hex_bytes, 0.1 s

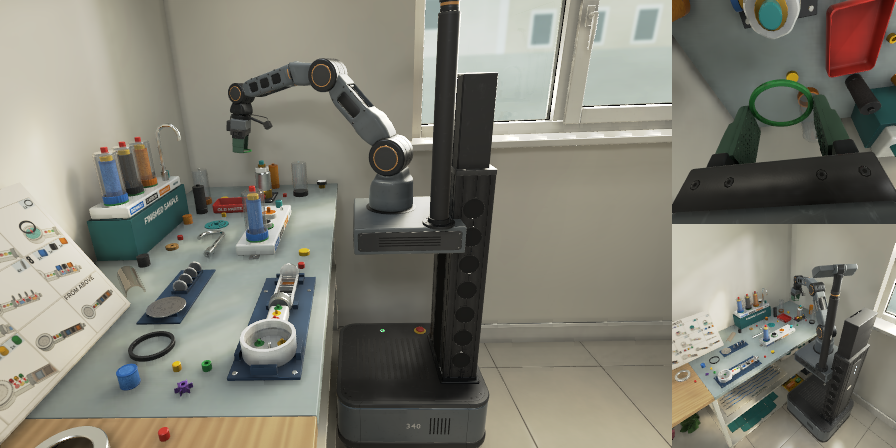R -356 235 1469, -15 99 1, 0 0 -100, 57. Base. Camera 427, -1 35 94, 100 4 0

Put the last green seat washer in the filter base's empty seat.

88F94A8008008008007E5800800800
